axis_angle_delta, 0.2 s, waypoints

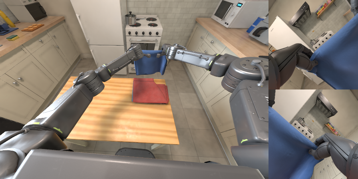R 776 -166 275, 51 2 -86, 86 3 51, 1, tips 15 37 102, 18 52 106, 3 50 105, -11 45 103, -23 46 92. L 770 21 272, 51 3 -86, -86 -3 -51, 2, tips 15 -36 102, 18 -52 106, 5 -50 105, -11 -45 103, -23 -44 92. Base. Head 4 52. Camera 131 4 643, 61 4 -79, 7 -100 0

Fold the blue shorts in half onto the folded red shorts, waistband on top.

right position: 1.0 -0.8 -0.4; rotation: -0.13 -0.99 0.02 1.2; gripper: 0.0; thumb: 0.4 3.5 -2.6; index: -0.1 -2.5 -1.2; middle: 0.1 -1.3 -0.6; ring: 0.0 -0.1 0.0; little: 0.0 0.1 0.0
left position: 0.9 -0.8 -0.4; rotation: 0.11 -0.99 -0.01 1.3; gripper: 0.0; thumb: 0.5 -3.5 -2.5; index: -0.3 2.8 -1.4; middle: -0.1 1.2 -0.7; ring: 0.1 0.3 -0.1; little: 0.0 -0.1 0.0
base: 0.0 0.0 0.0
head: -0.1 0.0
